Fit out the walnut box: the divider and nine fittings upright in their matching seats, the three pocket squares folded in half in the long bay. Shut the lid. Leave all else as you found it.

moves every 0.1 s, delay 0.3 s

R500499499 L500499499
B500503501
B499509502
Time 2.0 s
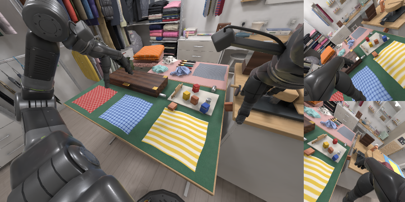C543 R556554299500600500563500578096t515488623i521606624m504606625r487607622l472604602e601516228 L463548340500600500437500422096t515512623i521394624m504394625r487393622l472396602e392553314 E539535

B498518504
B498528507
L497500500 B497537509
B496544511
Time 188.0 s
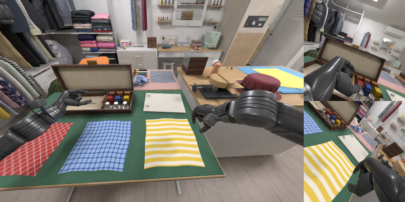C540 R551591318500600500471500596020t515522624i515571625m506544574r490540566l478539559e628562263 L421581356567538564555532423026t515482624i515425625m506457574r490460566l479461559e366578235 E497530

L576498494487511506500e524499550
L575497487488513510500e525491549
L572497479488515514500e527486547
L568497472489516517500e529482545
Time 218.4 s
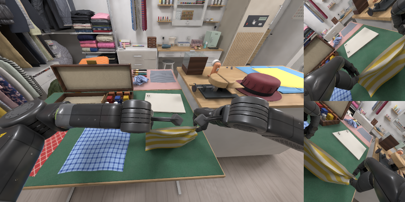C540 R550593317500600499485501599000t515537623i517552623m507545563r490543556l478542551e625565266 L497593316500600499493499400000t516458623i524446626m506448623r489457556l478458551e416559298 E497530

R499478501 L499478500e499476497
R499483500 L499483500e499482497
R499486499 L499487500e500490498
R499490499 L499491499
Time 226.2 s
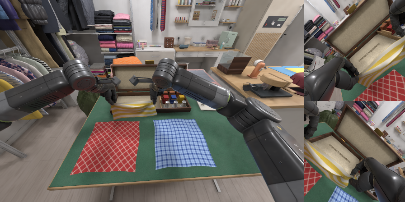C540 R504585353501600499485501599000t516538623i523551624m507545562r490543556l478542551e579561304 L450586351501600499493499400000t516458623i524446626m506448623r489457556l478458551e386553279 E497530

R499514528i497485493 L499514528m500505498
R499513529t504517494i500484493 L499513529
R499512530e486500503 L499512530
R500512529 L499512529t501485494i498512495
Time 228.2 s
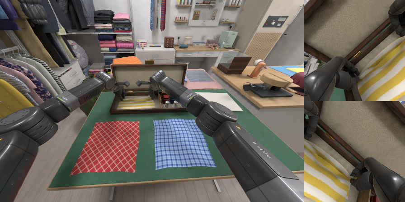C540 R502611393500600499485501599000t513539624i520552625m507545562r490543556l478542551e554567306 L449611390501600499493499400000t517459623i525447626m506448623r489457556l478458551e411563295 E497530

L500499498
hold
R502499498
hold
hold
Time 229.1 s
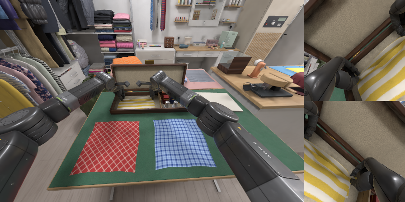C540 R502611392500600499485501599000t513539624i520552625m507545562r490543556l478542551e555567306 L449611390501600499493499400000t517459623i525447626m506449623r489457556l478458551e411563295 E497530

R501497503t502496501i496507501m500500508r500499506l501498504 L500497504t498506502i499496500m501494502r500501505l501502505
R501494503t502490501i496513501m499500506l500499503 L501494503t498512501i500490499m500489501r500501504
R500490502t500490501i498512501r500500502 L501491502t499512501i500490500m500490501r500500502
R500487502i499508500r500500502l500500502 L501486502t500509500m500492500r500500502l500500502
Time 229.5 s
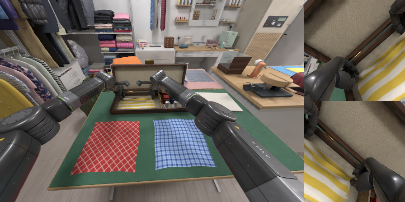C540 R502611394500600499485501599000t514537623i517555624m507543570r490541561l479541554e553567306 L448611392500600499493499400002t516461623i524444625m506444625r490459560l478459554e413563296 E497530

R500484501m500499501r500500502 L501484502r500500502
R501482500 L501481501t500501500m500497500r500500502l500500502
R501480498r500499501l500500502 L501480498m500499500r500500502
R501480494 L501480494
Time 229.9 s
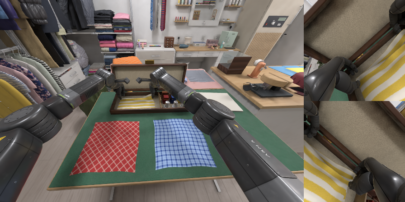C540 R502607396500600499485501599014t515527624i515567625m506544574r490541564l478540557e551565306 L448607393500600499493499400025t515473624i524433625m507434625r490459563l478460557e414562297 E497530

R501482491 L501483491r500501501l501501501
R502489493l501499501 L501488493
hold
hold
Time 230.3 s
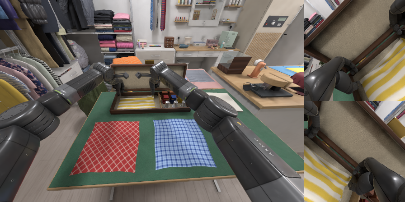C540 R502600395500600499485501599015t515526625i515567625m506543574r490540566l478540559e551561307 L449600392500600499493499400026t515474624i524433626m507432625r490459566l478460559e414559297 E497530

hold
hold
hold
R501498498
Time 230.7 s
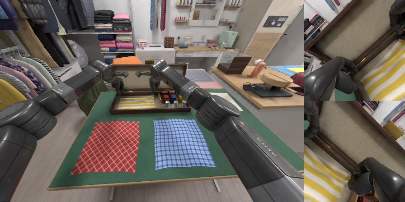C540 R502598394500600499485501599015t515526625i515567625m506543574r490540566l479539560e553561307 L449598391500600499493499400026t515474624i524433626m507432625r490460566l479461560e413558296 E497530

L502498498
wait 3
R500500495t500503499i500498499
R500502490499500500500t501508498i501493498m500500498r500500499l500501498e507501500
R501504483498500500500t500504500i500496500m500501500r500500501l500501500e512503500
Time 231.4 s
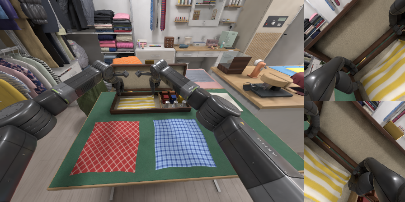C540 R502598394500600499485501599015t515526625i515567625m506543574r490540566l479539560e553561307 L449598391500600499493499400026t515474624i524433626m507432625r490460566l479461560e413558296 E497530

R501505478498500500500t500503500i500498500m500500499r500501500l500500499
R500507471497500500500t500498501i500503501m500500501r500500501l500500501
R500510466496500499500t500503501i500498501
R500511467496500499500
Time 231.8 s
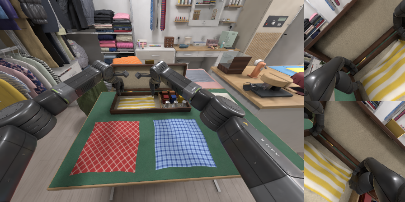C540 R502599389500600498485502599007t515531624i516563625m506544574r490540566l479540559e557561307 L449598391500600499493499400026t515474624i524433626m507432625r490460566l479461560e413558296 E497530

R500514472496500500500t500505500i500496500
R501515482497500500500t500506500i501494500
R501516491t500506500i501494500
R501512496t500505500
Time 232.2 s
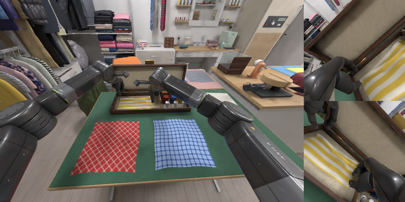C540 R502604376501600493486507599005t515533625i516562626m506543574r490540566l478539560e565566306 L449598391500600499493499400026t515474624i524433626m507432625r490460566l479461560e413558296 E497530

R501508498t500506500i500494500
Rt500503499i500496499
R500500499t500509497i501491497m500500499r500500498l501500499
Rt501515495i503485494m500500497r500500497l501500497
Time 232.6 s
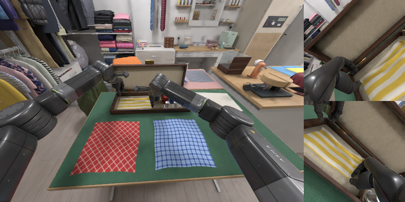C540 R502610373501600491485509599000t515539625i517556626m506543574r490540566l478539560e568571305 L449598391500600499493499400026t515474624i524433626m507432625r490460566l479461560e413558296 E497530

Rt500505499i500497499r500500497
Rt500503499i500501500m500500497r500500497l500500497
Rt500503499m500500499r500501499l500500499
Rt500503499i500501500m500500501r500501501l500500502
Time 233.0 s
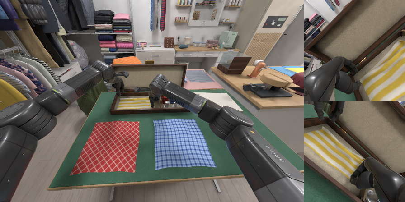C540 R502611373501600491485509599000t515540625i517549625m506543572r490540564l479539558e568571305 L449598391500600499493499400026t515474624i524433626m507432625r490460566l479461560e413558296 E497530

Rm500500503r500500503
R501499499i500502500
R501500499m500500502l500500501
Rr500500501
R500500499t500503499
R500500499
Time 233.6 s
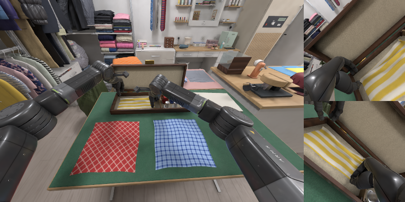C540 R502611373501600491485509599000t514539625i517550625m506543573r490540565l479539558e568571305 L449598391500600499493499400026t515474624i524433626m507432625r490460566l479461560e413558296 E497530

R500500500
R501500501
R501500503i500501500
R500500505
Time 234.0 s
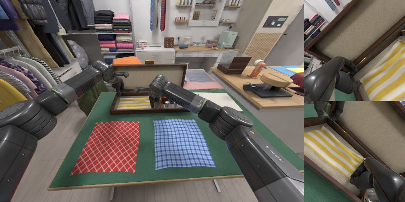C540 R502612373501600491485509599000t514539625i517551625m506543574r490540566l478539559e568571305 L449598391500600499493499400026t515474624i524433626m507432625r490460566l479461560e413558296 E497530

R500500506
R500500506
R501500506
R500500505t501514496i501493497m500500498r500500498l501500499
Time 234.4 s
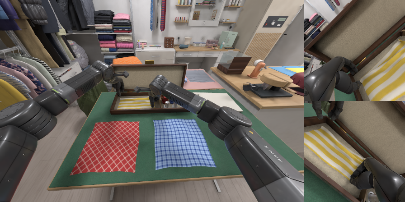C540 R502612375501600491485509599000t514539625i517551625m506543574r490540566l478539559e566571305 L449598391500600499493499400026t515474624i524433626m507432625r490460566l479461560e413558296 E497530

R500500504t502522493i502485493m500500497r500500497l501500497
R501500503t503527491i504481491m500500497
Ri502482491m500500497r500500497
R501500500i501482491m500500497r500500497l500500498
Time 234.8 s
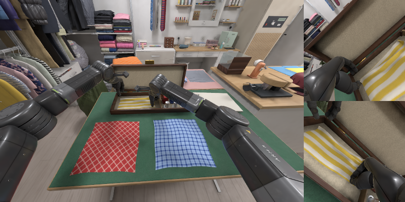C540 R502613377501600491485509599000t514539625i517550625m506543573r490540566l479539559e564571305 L449598391500600499493499400026t515474624i524433626m507432625r490460566l479461560e413558296 E497530

Rt506525491i504480491m500500497l500500498
Rm500500497r500500497l500501498
Rm500500497l501501498
Rt506525490i504479490m500500497r500501497l500501498
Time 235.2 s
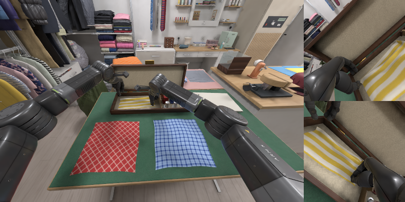C540 R502612379501600491485509599000t511543625i517550625m506543569r490540562l479540556e563571305 L449598392500600499493499400026t515474624i524433626m507432625r490460566l479461560e413558296 E497530

hold
R501497498t506517494i503486494m500500501r500500501l500500501
R501493496t505503498i500498498m500499505r500500504
R501486492t504493500i499507501m500500504r500500508l500498506
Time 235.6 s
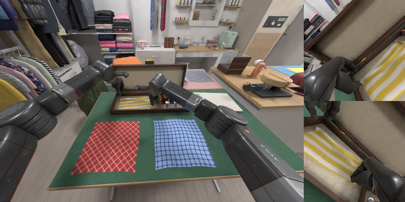C540 R502612379501600491485509599000t511543625i517550625m506544566r490540559l479541553e563571305 L449598391500600499493499400026t515474624i524433626m507432625r490460566l479461560e413558296 E497530

R501483489i499505500m500500506l500499504
R501489492m500500505l500500503
R501496496t501498500i500501500m500500503l500500502
R501499499m500500501
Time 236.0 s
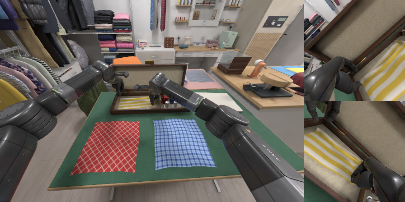C540 R502610377501600491485509599000t512542625i516553625m506543570r490540562l479540555e564570305 L449598391500600499493499400026t515474624i524433626m507432625r490460566l479461560e413558296 E497530

hold
Rt500501500i500499500 L501499499
R500499498
R499501498
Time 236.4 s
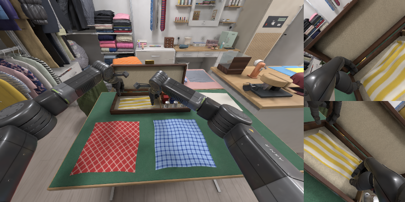C540 R502607375501600491485509599000t515537625i516556626m506543574r490540566l478539559e566569305 L449598391500600499493499400026t515474624i524433626m507432625r490460566l479461560e413558296 E497530

R497505497t500504500i500495500
R495508496t501507498i501494498r500500499
R496508496t501514495i502486495m500500497r500500497l501500498
R498505498t502520491i504480491
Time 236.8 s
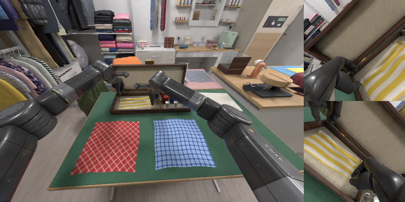C540 R501608375501600491485509599000t515538625i516556626m506543574r490540566l478539559e566569305 L449598391500600499493499400026t515474624i524433626m507432625r490460566l479461560e413558296 E497530

R499502499t501511496i502489496m500500497r500500497l501501497
R500500499t501503499i501497499m500500497r500500497l501501497
Rt501502499m500500497
Rm500500497r500501497l500500498
